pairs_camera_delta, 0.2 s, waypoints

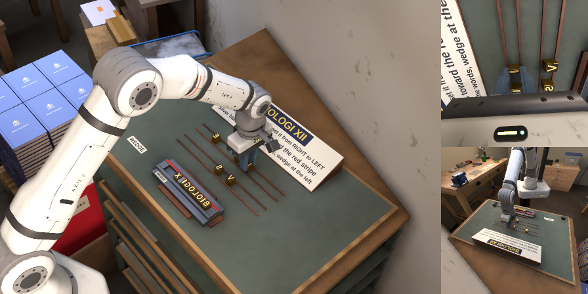R 72 41 1375, 0 67 75, -77 48 -43, 19. Camera 1092, 0 -67 -75

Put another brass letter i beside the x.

position x=-6 y=-12 z=-14 grip=-19
